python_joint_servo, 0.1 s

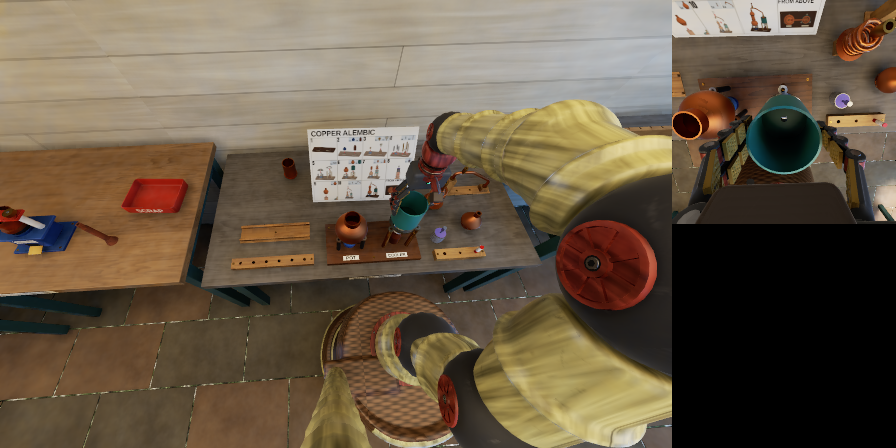R joints 10 -17 30 114 0 52 -11, 410 -67 260, 1 0 -100, 0 -100 0, 90. Torso joints 120. Base. Camera 38 187 872, 47 -3 -88, -6 -100 0
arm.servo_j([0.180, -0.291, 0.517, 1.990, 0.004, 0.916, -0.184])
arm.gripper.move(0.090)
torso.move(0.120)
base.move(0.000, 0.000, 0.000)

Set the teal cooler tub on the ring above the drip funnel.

arm.servo_j([0.181, -0.287, 0.523, 1.992, 0.004, 0.906, -0.185])
arm.gripper.move(0.085)
